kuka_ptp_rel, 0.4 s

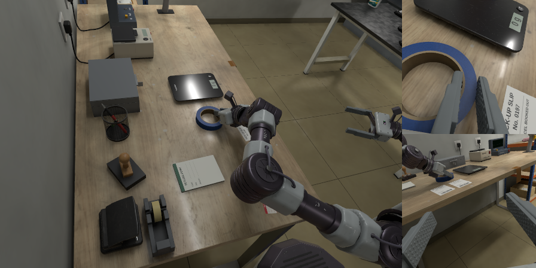R joints 49 57 -31 141 -38 -17 -90, 483 -68 91, 58 81 -10, 82 -57 10, 104. L joints 118 57 -112 99 -56 -28 -41, 680 405 18, 77 19 -60, 24 -97 0, 19. Torso joints 503. Camera 48 768 701, 59 -29 -76, -29 -95 13

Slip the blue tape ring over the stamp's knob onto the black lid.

R: PTP_REL {A1 -0.04, A2 0.05, A3 0.04, A4 0.05, A5 0.04, A6 0.01, A7 0.01}
L: PTP_REL {A1 1.87, A2 -0.22, A3 0.95, A4 -0.45, A5 -2.43, A6 1.49, A7 0.23}
L: GRIP(0.0)
